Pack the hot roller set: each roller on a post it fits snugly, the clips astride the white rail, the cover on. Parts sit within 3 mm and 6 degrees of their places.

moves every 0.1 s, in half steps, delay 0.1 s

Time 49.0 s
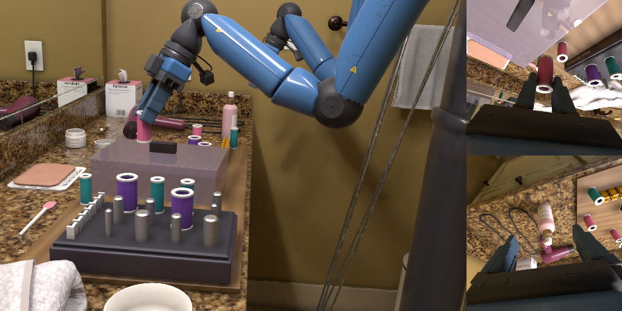C517 R521553622461592506484500401094e585543565 L460553476456587475550501413029e553538464

L533490407499464498500
L533490407499464498500
L533488404500464500500
L535488403498464501500
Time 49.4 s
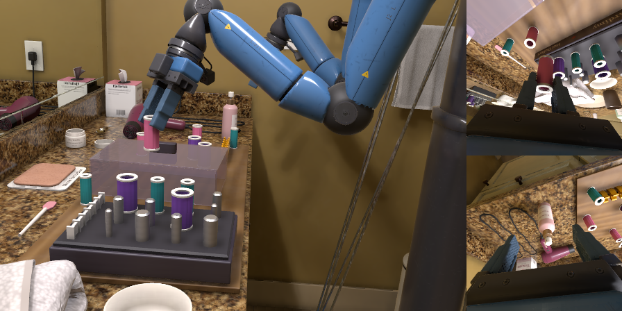C517 R521553622461592506484500401094e585543565 L467551456465587465571500430029e556539460

L536490402497464500500
L537490399499464498500
L537492399500466500500
L536500402500470500500
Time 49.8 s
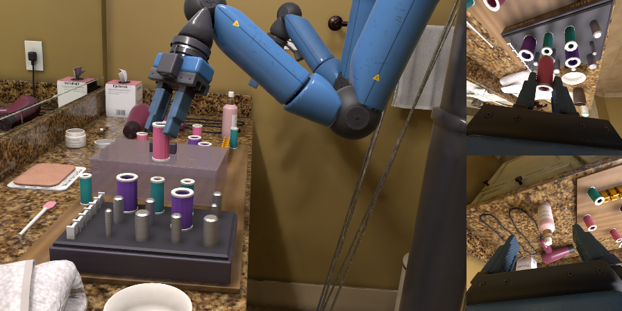C517 R521553622461592506484500401094e585543565 L475549434476587457588500452029e557540455

L533514404498472501500
L532526412498474501500
L522540441499482498500
L511546470499488498500
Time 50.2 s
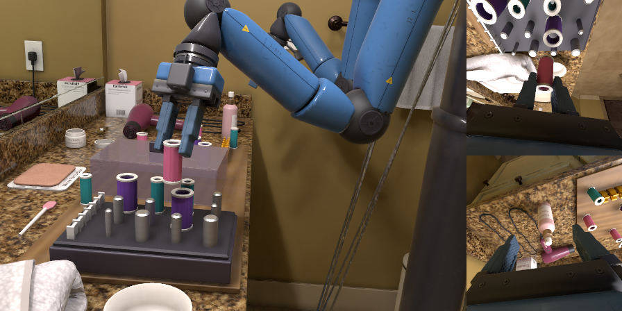C517 R521553622461592506484500401094e585543565 L482553414485587453596500471029e561540451

L506530491
hold
L498500501
hold
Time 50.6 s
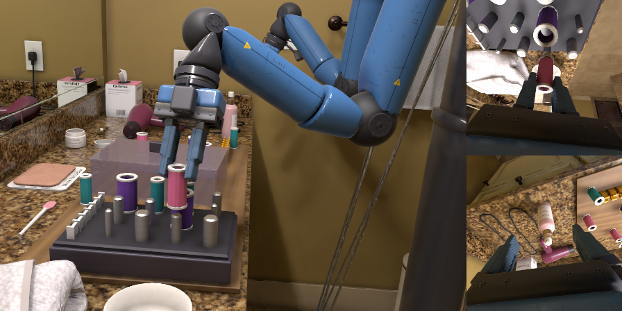C517 R521553622461592506484500401094e585543565 L483558412487587452597500474029e562541451

L500502500
L500512500
L498524501503500500500
L498532501
